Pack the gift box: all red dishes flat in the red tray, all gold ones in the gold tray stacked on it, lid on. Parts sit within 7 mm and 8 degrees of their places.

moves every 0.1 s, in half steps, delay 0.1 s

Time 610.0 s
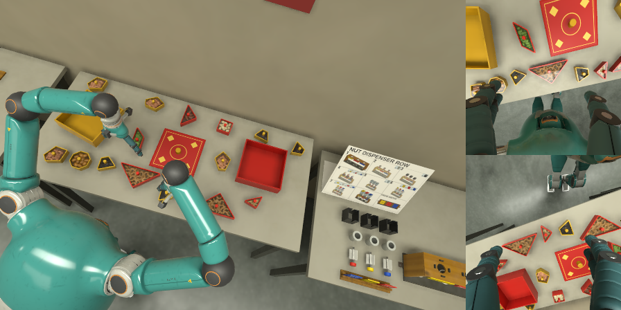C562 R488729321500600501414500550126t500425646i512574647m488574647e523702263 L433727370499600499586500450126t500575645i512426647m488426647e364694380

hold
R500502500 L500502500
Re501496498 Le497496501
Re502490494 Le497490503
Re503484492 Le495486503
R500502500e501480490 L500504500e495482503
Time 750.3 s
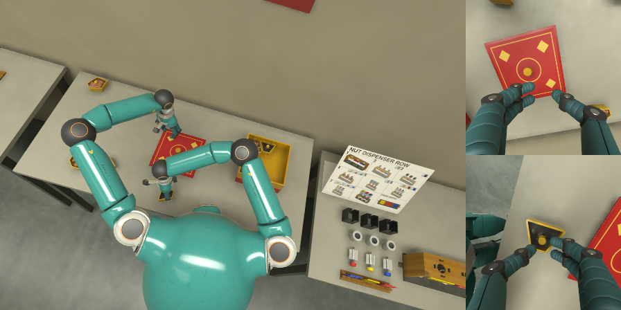C562 R472780343500600501480499598019t500481645i512517647m488517647e540692351 L469758403500600500413500549026t500522646i512479646m488479647e413687354

R501522498t500505500i500494500m500494500
R500516500t500505500
R500508500t500504498i500496498m500495498
Rt500512494i500490495m500490495
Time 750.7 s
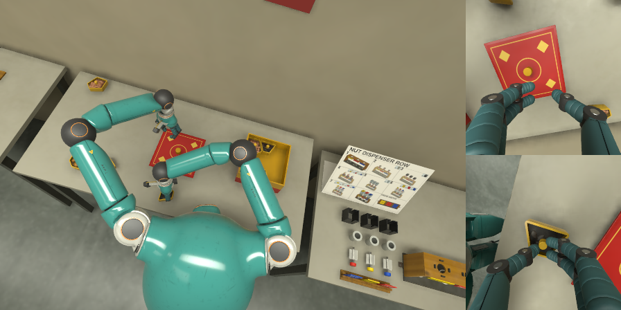C562 R472784343500600500480500598008t500486646i512512647m488511647e540694351 L469758403500600500413500549026t500522646i512479646m488479647e413687355

Rt500518491i500485493m500487493
Rt500515493i500486494m500491496
Rt500514493i500484493m500495498
Ri500483493
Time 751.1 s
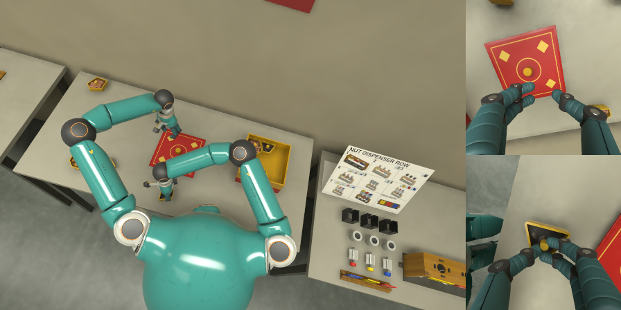C562 R472785343500600500480500598000t500490644i512512647m488500642e539695351 L469758403500600500413500549026t500522646i512479646m488479647e413687355

R500498500t500513494
R502492501
R507480504
R515466507t500512495i500484494m500499500
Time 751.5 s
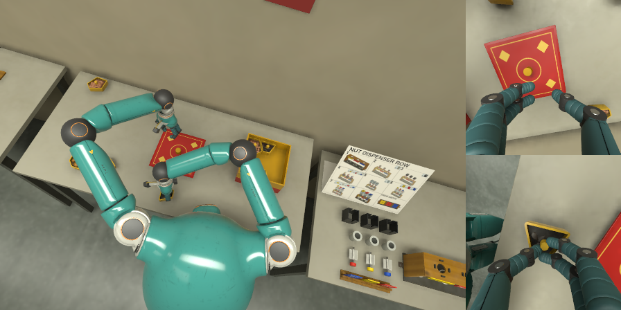C562 R473783343500600500480500598000t500490644i512513647m488499642e541693351 L469758403500600500413500549026t500522646i512479646m488479647e413687355

R527450515t500511495
R541436522500502500500t500510496
R558430530t500508496i500485494m500500501
R567428533t500508497i500487495e579454503
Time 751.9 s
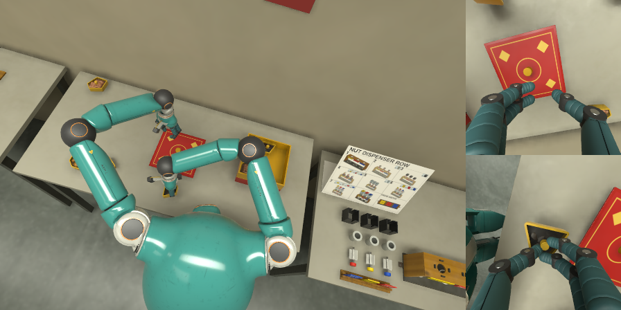C562 R478774346500600500480500598000t500490644i512513647m488500642e548688352 L469758403500600500413500549026t500522646i512479646m488479647e413687354

R574430537498502499500t500507497m500501500e580458499
R576434538t500506497i500488495m500502500
R576448538500502500500t500505498i500489496
R578464538i500488495m500502501
